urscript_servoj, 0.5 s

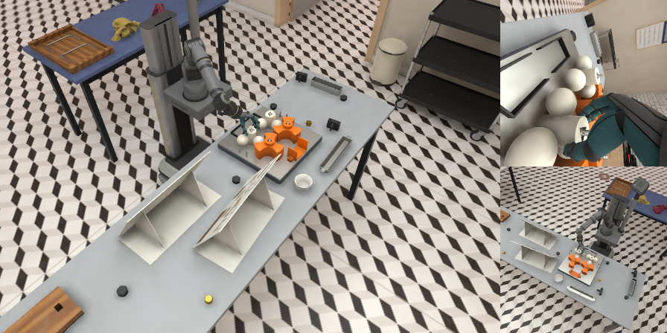R joints 35 28 10 89 49 55 -138, 563 -123 112, 48 -13 -87, 27 96 1, 39, tips 13 11 105, 20 63 105, 5 63 106. Torso joints 470. Base. Camera 1364 -1146 1334, -41 52 -75, 78 63 1
servoj([0.6076, 0.4827, 0.1676, 1.5512, 0.8513, 0.9564, -2.4058])
rq_move(132)
set_thumb([0.013, 0.011, 0.105])
set_index([0.020, 0.063, 0.105])
set_middle([0.005, 0.063, 0.106])
set_torso([0.470])
set_base([0.000, 0.000, 0.0000])

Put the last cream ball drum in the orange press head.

servoj([0.6076, 0.4814, 0.1674, 1.5514, 0.8510, 0.9570, -2.4050])
rq_move(64)
set_thumb([0.013, 0.002, 0.104])
set_index([0.020, 0.074, 0.105])
set_middle([0.005, 0.075, 0.105])
